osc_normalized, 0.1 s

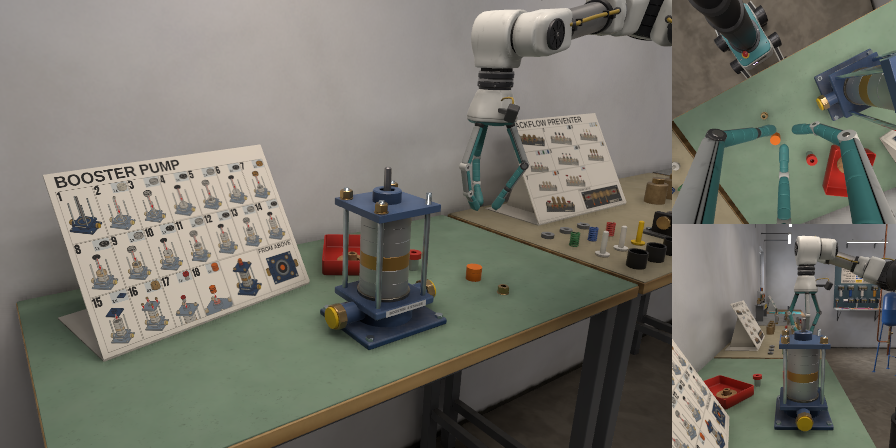R 450 2 189, 0 0 -100, 88 48 0, 28, tips 0 -20 199, 18 10 199, -17 10 199. Camera -149 811 458, 75 -58 -31, -61 -79 1

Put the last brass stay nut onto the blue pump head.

[-0.021, -0.064, -0.129, 0.010, -0.006, 0.200, 0.68, 0.000, 0.000, 0.000, 0.000, 0.000, 0.000, 0.000, 0.000, 0.000]
